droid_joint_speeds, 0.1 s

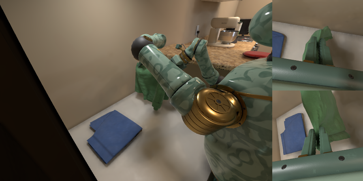R joints 71 -8 -42 108 83 -134 104, 510 104 296, 48 50 -72, 37 -86 -35, 10. L joints 128 16 -115 69 111 -101 103, 699 196 297, 46 41 -79, 42 -88 -21, 7. Torso joints 225. Base. Camera -73 493 591, 81 -27 -52, -35 -94 -6

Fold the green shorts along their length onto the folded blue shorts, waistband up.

[0.05, -0.01, 0.01, 0.00, 0.06, -0.05, 0.06, 0.95, 0.48, -0.27, -0.88, 0.01, 0.48, 0.69, -0.27, 0.96, -0.014, 0.000, 0.000, 0.00]
